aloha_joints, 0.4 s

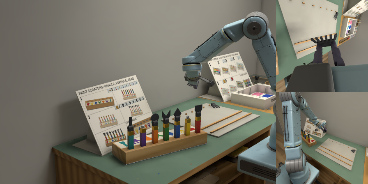R joints -47 21 -27 113 -64 65 15, 512 67 1078, 31 -65 -70, 19 -68 71, 21. Torso joints 518. Base. Camera -519 1579 1526, 66 -70 -26, -73 -69 0
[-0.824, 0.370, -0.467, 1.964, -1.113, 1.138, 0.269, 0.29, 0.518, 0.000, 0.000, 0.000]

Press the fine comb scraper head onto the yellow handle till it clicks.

[-1.040, 0.243, -0.414, 2.102, -1.185, 1.006, 0.969, 0.00, 0.518, 0.000, 0.000, 0.000]
